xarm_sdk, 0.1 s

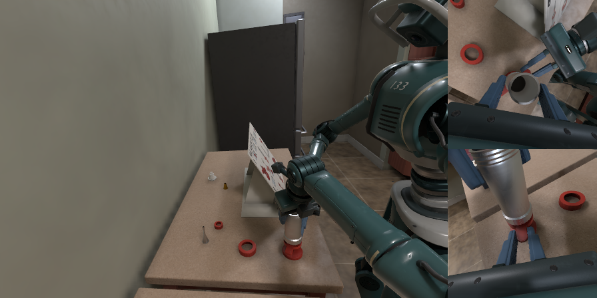R 337 161 46, 9 85 -52, 99 -11 0, 19. L 341 206 139, 16 -40 -91, -80 -59 12, 58. Base. Camera 274 727 555, 42 -83 -36, -91 -41 -10
right.set_servo_cartesian([337.4, 161.4, 46.5, -179.6, -58.8, 83.5])
right.set_gripper_position(148)
left.set_servo_cartesian([340.5, 206.1, 139.3, 172.6, -24.1, -50.6])
left.set_gripper_position(448)
base.move(0.0, 0.0, 0.0)

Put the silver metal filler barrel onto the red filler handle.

right.set_servo_cartesian([337.5, 161.7, 46.2, -179.7, -58.8, 83.6])
right.set_gripper_position(0)
left.set_servo_cartesian([340.6, 206.1, 138.6, 167.5, -15.4, -27.6])
base.move(0.2, -0.1, 0.0)
